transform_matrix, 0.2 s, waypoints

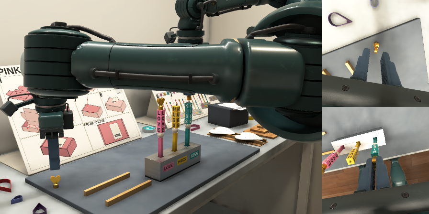R 418 -44 212, 0 -1 -100, -1 -100 1, 5. L 556 272 75, 1 -1 -100, 83 -56 1, 21. Base. Camera -101 686 370, 63 -75 -22, -76 -65 1
right matrix: 1.000 -0.006 -0.003 0.418 -0.006 -1.000 -0.006 -0.044 -0.003 0.006 -1.000 0.212; gripper: 0.005
left matrix: 0.561 0.828 0.007 0.556 0.828 -0.561 -0.013 0.272 -0.007 0.013 -1.000 0.075; gripper: 0.021
base: 0.000 0.000 0.000

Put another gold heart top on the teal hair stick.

right matrix: 1.000 -0.006 -0.003 0.418 -0.006 -1.000 -0.005 -0.044 -0.003 0.005 -1.000 0.208; gripper: 0.000
